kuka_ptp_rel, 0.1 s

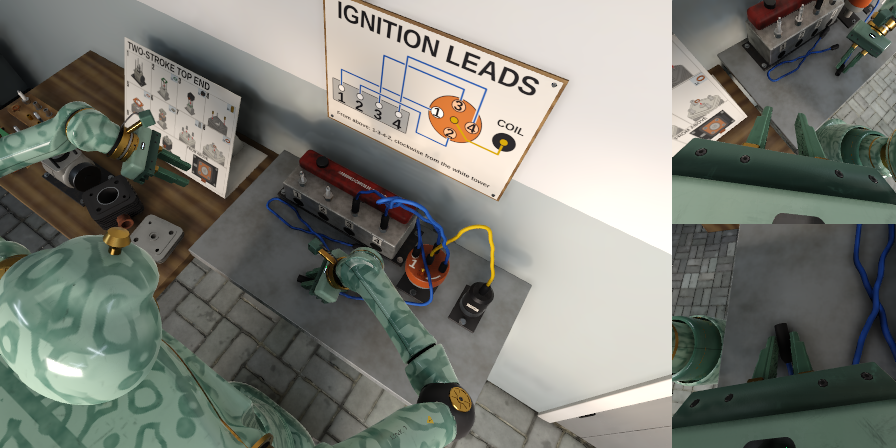R joints 69 30 -79 98 108 -70 154, 444 4 19, -14 60 -79, 97 23 0, 18. L joints 107 94 -92 125 -91 67 -42, 434 329 207, 40 -49 -77, -78 -63 0, 33. Torso joints 270. Base. Camera 166 -280 948, 41 30 -86, 57 -82 -1

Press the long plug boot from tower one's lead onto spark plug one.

R: PTP_REL {A1 0.01, A2 0.01, A3 0.00, A4 0.05, A5 -0.03, A6 0.00, A7 0.05}
R: GRIP(0.0)
